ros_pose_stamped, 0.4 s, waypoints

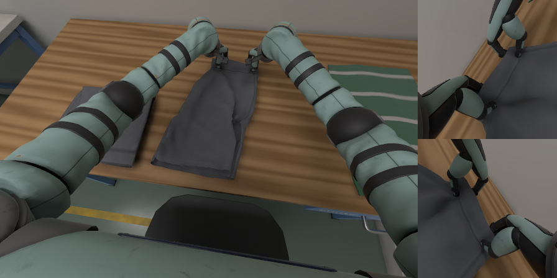R 682 -71 815, -4 -1 -100, 95 31 -5, 0, tips 14 39 100, 20 48 105, 4 47 103. L 688 51 815, -2 0 -100, -93 37 2, 2, tips 16 -35 102, 19 -50 105, 5 -50 104. Base. Head 8 55. Camera 152 10 1301, 41 8 -91, 14 -99 -2
right_pose: {position: {x: 0.6823, y: -0.0711, z: 0.8149}, orientation: {x: -0.587, y: -0.809, z: 0.019, w: 0.013}}
right_gripper: {position: 0.0000}
right_thumb: {thumb_x: 0.0138, thumb_y: 0.0387, thumb_z: 0.1005}
right_index: {index_x: 0.0195, index_y: 0.0475, index_z: 0.1047}
right_middle: {middle_x: 0.0038, middle_y: 0.0469, middle_z: 0.1028}
left_pose: {position: {x: 0.6877, y: 0.0513, z: 0.8151}, orientation: {x: 0.559, y: -0.829, z: -0.007, w: 0.007}}
left_gripper: {position: 0.0025}
left_thumb: {thumb_x: 0.0157, thumb_y: -0.0353, thumb_z: 0.1017}
left_index: {index_x: 0.0194, index_y: -0.0504, index_z: 0.1051}
left_middle: {middle_x: 0.0045, middle_y: -0.0504, middle_z: 0.1043}
base: {forward: 0.0000, left: 0.0000, turn_left: 0.000}
head: {pan: 0.140, tilt: 0.962}

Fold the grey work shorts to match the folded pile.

right_pose: {position: {x: 0.6784, y: -0.0716, z: 0.8129}, orientation: {x: -0.587, y: -0.809, z: 0.020, w: 0.014}}
right_thumb: {thumb_x: 0.0160, thumb_y: 0.0590, thumb_z: 0.0897}
right_index: {index_x: 0.0159, index_y: 0.0268, index_z: 0.0950}
right_middle: {middle_x: 0.0039, middle_y: 0.0398, middle_z: 0.1009}
left_pose: {position: {x: 0.6832, y: 0.0547, z: 0.8131}, orientation: {x: 0.559, y: -0.829, z: -0.009, w: 0.008}}
left_gripper: {position: 0.0000}
left_thumb: {thumb_x: 0.0167, thumb_y: -0.0583, thumb_z: 0.0897}
left_index: {index_x: 0.0164, index_y: -0.0294, index_z: 0.0961}
left_middle: {middle_x: 0.0036, middle_y: -0.0404, middle_z: 0.1003}
base: {forward: -0.0001, left: 0.0001, turn_left: 0.000}
